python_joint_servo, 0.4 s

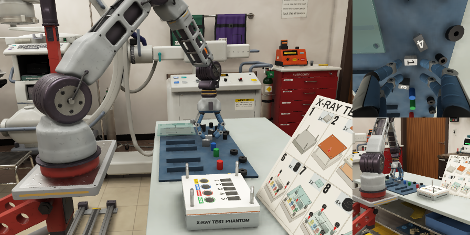R joints -36 40 102 -8 42 44, 731 301 39, 0 -12 -99, 100 -3 0, 37, tips 18 -27 147, 18 26 146, -18 26 147, -18 -26 147. Torso joints 425. Base. Camera 540 -774 405, 5 96 -26, 100 -6 -3
arm.servo_j([-0.628, 0.702, 1.787, -0.144, 0.732, 0.765])
arm.gripper.move(0.037)
arm.move_thumb(0.018, -0.027, 0.147)
arm.move_index(0.018, 0.026, 0.146)
arm.move_middle(-0.018, 0.026, 0.147)
arm.move_ring(-0.018, -0.026, 0.147)
torso.move(0.425)
base.move(0.000, 0.000, 0.000)

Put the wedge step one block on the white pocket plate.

arm.servo_j([-0.628, 0.713, 1.787, -0.146, 0.721, 0.767])
arm.gripper.move(0.015)
arm.move_thumb(0.018, -0.014, 0.147)
arm.move_index(0.018, 0.015, 0.146)
arm.move_middle(-0.018, 0.014, 0.147)
arm.move_ring(-0.018, -0.014, 0.147)
